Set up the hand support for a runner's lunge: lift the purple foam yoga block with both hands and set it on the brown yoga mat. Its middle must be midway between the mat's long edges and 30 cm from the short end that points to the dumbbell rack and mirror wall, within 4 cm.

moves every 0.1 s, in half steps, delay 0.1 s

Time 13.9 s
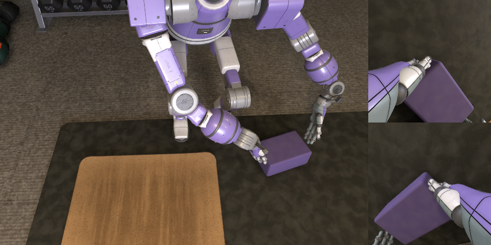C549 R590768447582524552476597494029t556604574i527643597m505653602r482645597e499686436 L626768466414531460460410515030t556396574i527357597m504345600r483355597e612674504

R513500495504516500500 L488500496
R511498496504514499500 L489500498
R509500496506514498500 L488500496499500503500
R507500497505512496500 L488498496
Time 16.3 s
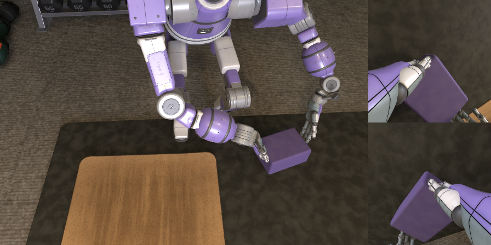C549 R591756440591517537480598505030t556604574i527643597m504654601r482644598e488687432 L616756459413531460461409516029t556396574i527357598m504347602r482356598e611665519

R482490481500502496500i500499501r499500500 L468496472i500501501
R470490471499502496500r500501499 L455494460500502506500
R460488464499502496500r500501499 L445492452r500501500
R446488454497502497500r500501499 L433490442500504506500
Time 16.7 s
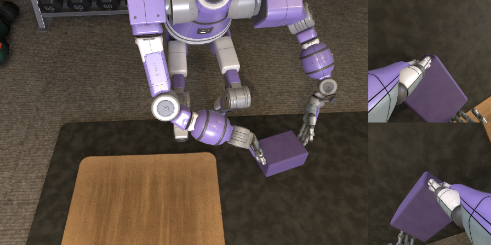C549 R587755435591518537479598504029t556604574i527642598m504654602r482644599e483687429 L611755453413530461461409516029t556396574i527357597m504346602r482356598e611665519

R432486447497502497500i500500501 L420488432503504507500i500501501r500501501
R423486444497502497500i500500501 L412488427503504507500r500499500
R420486443497504497500i500499500 L409490426502504506500i500501500
R416486442495504498500i500497503m501493507 L406490427502504506500m500506506
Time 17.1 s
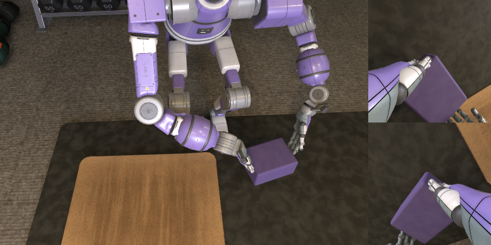C549 R572753425592520535478598502030t556604574i527643597m504654602r482645598e469684424 L596753441412529463463408514029t556396574i527357597m505346602r482356598e612666516

R415488445495502498500i500500499 L404488428503504507500i500501501
R412490448495502498500 L401488431503504507500
R410490449495504498500i500502496 L397490432503504507500
R409490453497504497500i500502496 L396492435502504506500i500502502
